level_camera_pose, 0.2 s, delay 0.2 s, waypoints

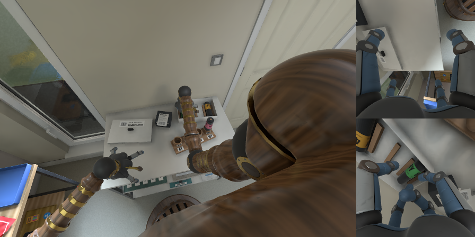R 47 925 701, 2 97 24, -99 5 -11, 24, tips 0 -70 179, 22 0 179, 0 -26 114, -23 0 179. L -297 848 258, -6 94 33, 61 30 -73, 195, tips 0 110 179, 110 0 179, 0 -110 179, -110 0 179. Base. Camera 1050, 0 83 56, 100 0 0
R512731425502597524401505489024t500500500i500500500m500500500r500500500 L426712314494594533561530427195t500500500i500500500m500500500r500500500 B500500500

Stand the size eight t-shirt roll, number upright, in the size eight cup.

R508736430501599510401502490024
